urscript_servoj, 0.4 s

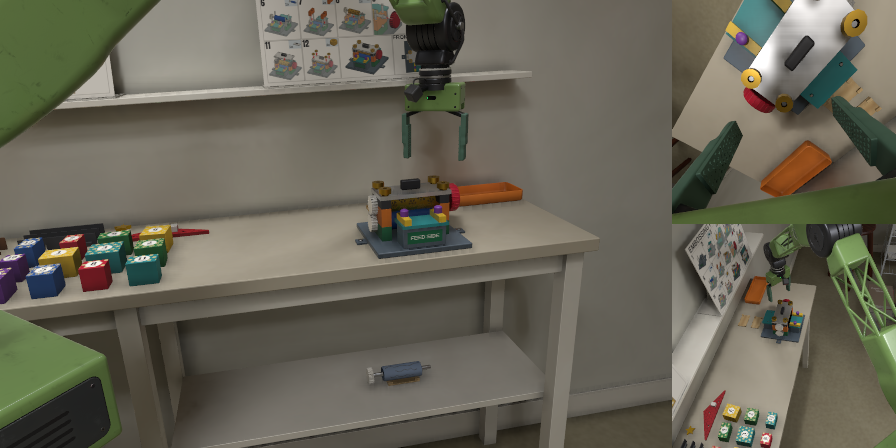R joints 5 49 83 0 49 168, 980 -79 170, -1 0 -100, -12 99 0, 104. Torso joints 681. Base. Camera -22 -498 382, 79 53 -32, 54 -84 -5
servoj([0.0857, 0.8508, 1.4437, 0.0022, 0.8526, 2.9321])
rq_move(0)
set_torso([0.681])
set_base([0.000, 0.000, 0.0000])

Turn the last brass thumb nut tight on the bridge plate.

servoj([0.0854, 0.8214, 1.4894, 0.0020, 0.8352, 2.9019])
set_base([0.000, 0.000, -0.0003])
